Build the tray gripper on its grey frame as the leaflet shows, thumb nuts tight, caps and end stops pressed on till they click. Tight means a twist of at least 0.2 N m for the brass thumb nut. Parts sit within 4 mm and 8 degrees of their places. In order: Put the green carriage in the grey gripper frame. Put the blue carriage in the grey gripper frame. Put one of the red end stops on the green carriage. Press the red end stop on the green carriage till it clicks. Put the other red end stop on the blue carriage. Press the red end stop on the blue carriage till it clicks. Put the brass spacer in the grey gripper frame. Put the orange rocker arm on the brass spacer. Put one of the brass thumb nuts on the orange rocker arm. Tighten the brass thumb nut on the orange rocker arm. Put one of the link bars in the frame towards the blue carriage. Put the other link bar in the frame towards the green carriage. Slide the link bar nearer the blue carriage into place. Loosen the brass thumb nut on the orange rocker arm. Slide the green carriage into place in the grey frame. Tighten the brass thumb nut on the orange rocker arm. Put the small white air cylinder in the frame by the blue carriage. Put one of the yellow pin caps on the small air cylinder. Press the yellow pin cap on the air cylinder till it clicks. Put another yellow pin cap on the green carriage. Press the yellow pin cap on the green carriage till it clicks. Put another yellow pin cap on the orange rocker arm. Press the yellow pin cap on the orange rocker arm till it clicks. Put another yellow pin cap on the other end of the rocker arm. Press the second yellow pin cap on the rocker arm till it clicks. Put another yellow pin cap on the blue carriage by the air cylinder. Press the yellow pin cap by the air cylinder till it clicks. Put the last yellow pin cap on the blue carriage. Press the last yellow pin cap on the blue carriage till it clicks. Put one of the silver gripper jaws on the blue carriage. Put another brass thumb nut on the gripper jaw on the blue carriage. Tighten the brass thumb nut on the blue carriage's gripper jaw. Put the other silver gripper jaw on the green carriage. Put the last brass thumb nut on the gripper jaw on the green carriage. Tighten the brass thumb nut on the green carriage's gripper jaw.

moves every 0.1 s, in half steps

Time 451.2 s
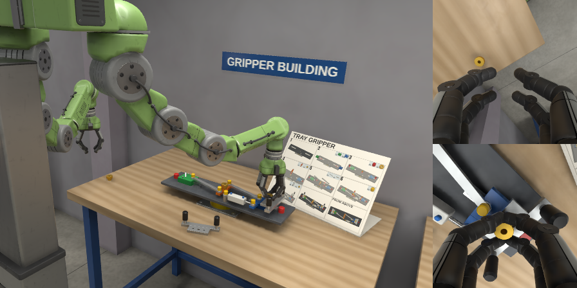C519 R554642540500600500598500519000t519491646i518506645m482509645r482492645e494581490 L367628604500600500408500460023t519519646i518481646m482481646r482518646e364593531

Rt500489501i500514502m500509501r500488501
Rt500496501i500506501m500504501
R498500496t500499500i500501500r500499500
R498500496500494500500t500501500
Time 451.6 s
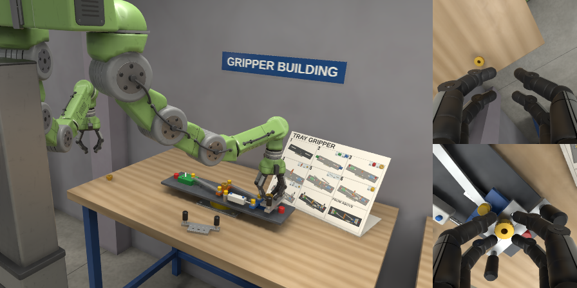C519 R554642540500600500598500519020t518483647i518518647m482517647r482481646e494581490 L367628604500600500408500460023t519519646i518481646m482481646r482518646e364593531

R499498498500456500500r500502500
R499496498500416500500
R497496499500396500500
R497498497500392500500
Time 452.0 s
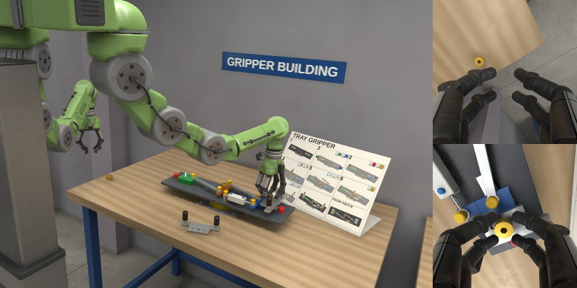C519 R554642540500600500576500565018t518483647i518517647m482517647r482483646e494580490 L367628604500600500408500460023t519519646i518481646m482481646r482518646e364593531

R498496496500392500500
R499496498500392500500
R499496498500392500500
R497496499500392500500
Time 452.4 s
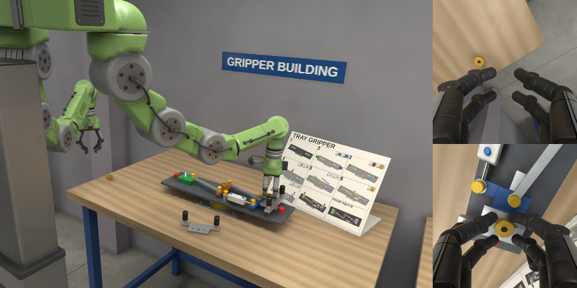C519 R554642540500600500506500600018t518483647i518517647m482517647r482483646e494579490 L367628604500600500408500460023t519519646i518481646m482481646r482518646e364593531

R499496498500392500500
R497496497500390500500
R498496496500392500500
R499496498500392500500
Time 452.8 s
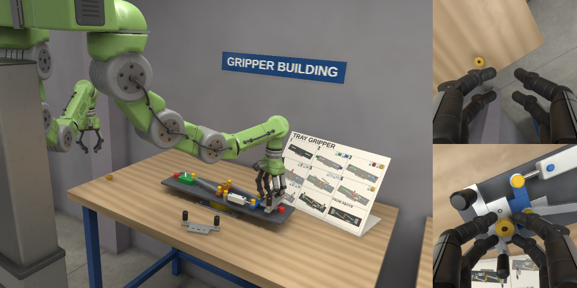C519 R554641540500600500431500573018t518483647i518517647m482517647r482483646e494579490 L367628604500600500408500460023t519519646i518481646m482481646r482518646e364593531

R499498498500392500500
R497498497500392500500
R497498497500392500500
R499498498500392500500
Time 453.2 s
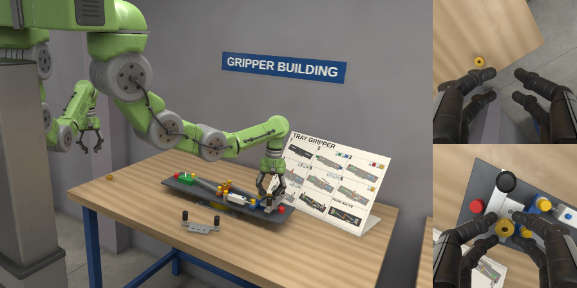C519 R554641540500600500400500500018t518483647i518517647m482517647r482483646e495577490 L367628604500600500408500460023t519519646i518481646m482481646r482518646e364593531

R499498498500392500500
R499498498502392499500
R497500497502392499500
R498500496500392500500
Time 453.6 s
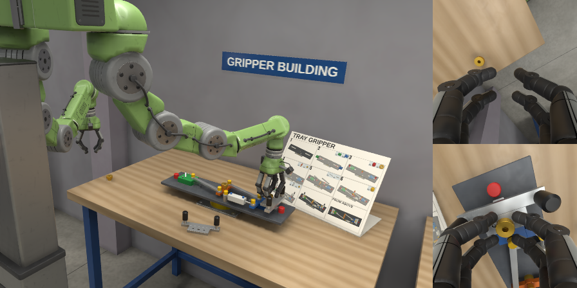C519 R554641540500600500430500428018t518483647i518517647m482517647r482483646e495576490 L367628604500600500408500460023t519519646i518481646m482481646r482518646e364593531

R499498498500392500500
R499500498502392499500
R499500498502392499500
R497500499500392500500
